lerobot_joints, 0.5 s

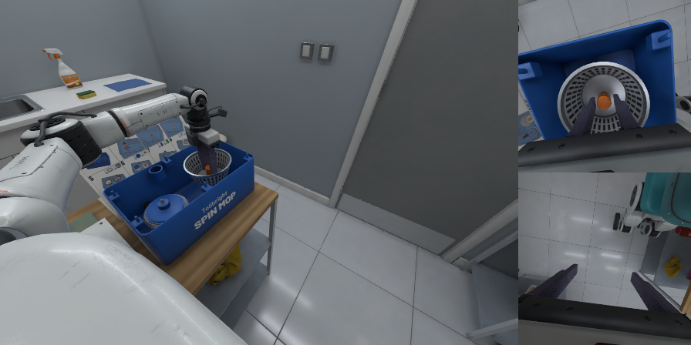R joints 120 73 -86 127 -62 110 -120, 301 -301 321, 0 0 -100, 0 100 0, 128. L joints 73 67 -71 74 -97 92 -2, 485 507 127, 0 0 -100, -14 -99 0, 42. Torso joints 389. Base. Head 34 40. Camera 140 48 567, 63 43 -65, 56 -83 0
{"right_j1.pos": 119.9, "right_j2.pos": 73.0, "right_j3.pos": -85.9, "right_j4.pos": 127.3, "right_j5.pos": -62.0, "right_j6.pos": 110.0, "right_j7.pos": -120.4, "right_grip.pos": 100, "left_j1.pos": 73.0, "left_j2.pos": 66.9, "left_j3.pos": -70.7, "left_j4.pos": 74.2, "left_j5.pos": -97.2, "left_j6.pos": 91.7, "left_j7.pos": -1.7, "left_grip.pos": 33, "t1.pos": 388.9, "forward.pos": 0.0, "left.pos": 0.0, "turn_left.pos": 0.0, "pan.pos": 34.3, "tilt.pos": 40.2}

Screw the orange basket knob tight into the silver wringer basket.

{"right_j1.pos": 119.9, "right_j2.pos": 73.0, "right_j3.pos": -85.9, "right_j4.pos": 127.3, "right_j5.pos": -62.0, "right_j6.pos": 110.0, "right_j7.pos": -120.4, "right_grip.pos": 100, "left_j1.pos": 71.1, "left_j2.pos": 66.7, "left_j3.pos": -67.9, "left_j4.pos": 74.3, "left_j5.pos": -98.3, "left_j6.pos": 92.4, "left_j7.pos": 59.6, "left_grip.pos": 33, "t1.pos": 389.0, "forward.pos": 0.0, "left.pos": 0.0, "turn_left.pos": 0.0, "pan.pos": 34.3, "tilt.pos": 40.2}
